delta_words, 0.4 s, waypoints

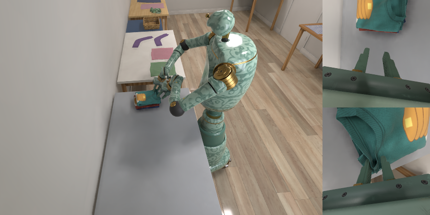R -87 1056 1294, -42 90 -6, -89 -43 -13, 22. L -37 956 1097, -57 81 14, 82 57 4, 32. Base. Camera 1135, -2 70 71, 100 4 0

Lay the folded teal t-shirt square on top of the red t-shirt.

R right 41 up 8 away 6 L right 0 B500500500
